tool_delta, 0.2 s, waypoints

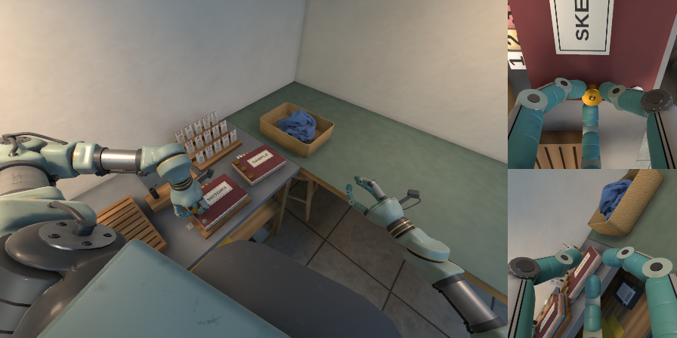R 332 505 383, -39 2 92, 10 99 2, 26, tips 0 -21 146, 18 10 146, -18 11 146. L -198 580 328, 0 100 0, 97 0 -25, 15, tips 0 16 146, 15 -7 146, -11 -9 145. Base. Head 28 48. Camera 647, 0 75 66, 100 0 0

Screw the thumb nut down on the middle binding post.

R500500500500501500501t500499499i500500500m500500500 L501501498500500502486t499479488i479514487m525510484 B500500500 E500500
